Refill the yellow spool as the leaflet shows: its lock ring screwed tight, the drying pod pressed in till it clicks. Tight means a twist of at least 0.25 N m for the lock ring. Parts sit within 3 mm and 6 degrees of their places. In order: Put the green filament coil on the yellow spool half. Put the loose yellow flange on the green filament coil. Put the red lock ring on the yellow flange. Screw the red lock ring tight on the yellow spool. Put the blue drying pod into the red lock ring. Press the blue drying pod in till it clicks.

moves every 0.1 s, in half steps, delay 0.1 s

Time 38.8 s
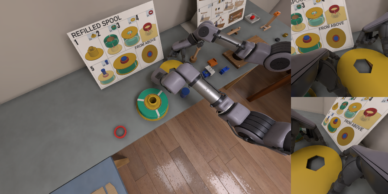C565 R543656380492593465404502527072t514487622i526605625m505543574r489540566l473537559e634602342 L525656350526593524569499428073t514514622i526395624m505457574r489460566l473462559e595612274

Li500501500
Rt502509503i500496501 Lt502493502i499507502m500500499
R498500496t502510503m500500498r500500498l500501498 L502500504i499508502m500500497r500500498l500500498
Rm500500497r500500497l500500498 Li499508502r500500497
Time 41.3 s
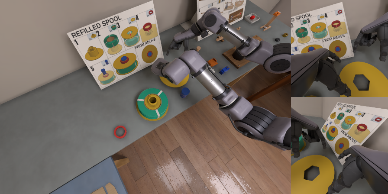C565 R542641380491593466404501529055t515499626i525594627m505543571r489540563l473538557e633602340 L525641353526593524568499427055t515501626i525406627m505457571r489460563l473462557e594609278

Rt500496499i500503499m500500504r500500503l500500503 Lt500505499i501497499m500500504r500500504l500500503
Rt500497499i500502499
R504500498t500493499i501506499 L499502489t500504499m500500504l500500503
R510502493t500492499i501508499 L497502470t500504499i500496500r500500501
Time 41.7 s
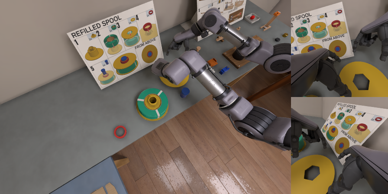C565 R543641380491593466404501529057t515497624i525596626m505543574r489540565l473538559e633602340 L525641352526593524568499427060t515505625i525403626m505457574r489460566l473462559e594609278

R514514488t500492499i501508499 L496514459t500505498i501494499
R511536487 L496538463t500506498i501493499
R508552493 L498554476
R504558498 L500560491
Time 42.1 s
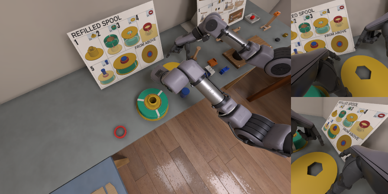C565 R545646378491593466404501529070t515489623i526605625m505543575r489540566l473538560e635604338 L524646345526593524568499427070t515511623i526396625m505457574r489460566l473462560e594613272

R502552499 L500552500
R498536496 L503536505
R496520493 L503520505500500500500
R495508496
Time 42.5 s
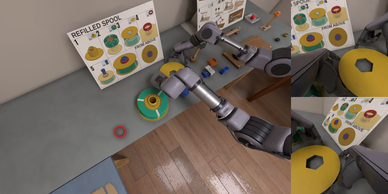C565 R545656377491593465404501529071t515488623i526605625m505543575r489540566l473538560e636605338 L525656345527593524568499427071t515512623i526395625m505457574r489460566l473462560e595614270

hold
hold
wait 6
R501500497 L501500502
R498500496 L503500505
